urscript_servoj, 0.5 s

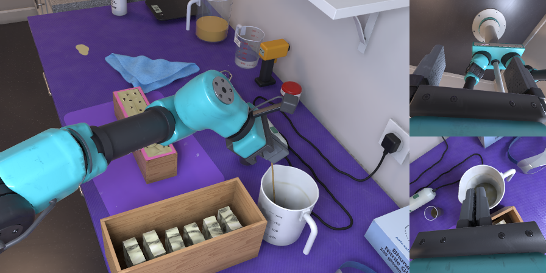R joints -6 47 65 -72 48 -103, 885 -333 244, 61 -45 -65, -59 -80 0, 2. L joints -31 13 71 -18 106 20, 488 212 506, 0 0 -100, -13 -99 0, 94. Camera 377 -672 827, 50 53 -69, 77 -63 7
servoj([-0.0981, 0.8134, 1.1346, -1.2584, 0.8311, -1.7968]) # right
rq_move(249) # right
servoj([-0.5337, 0.2215, 1.2385, -0.3111, 1.8505, 0.3449]) # left
rq_move(0) # left

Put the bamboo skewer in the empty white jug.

servoj([-0.0587, 0.8319, 1.2524, -1.3951, 0.7620, -1.6244]) # right
rq_move(254) # right
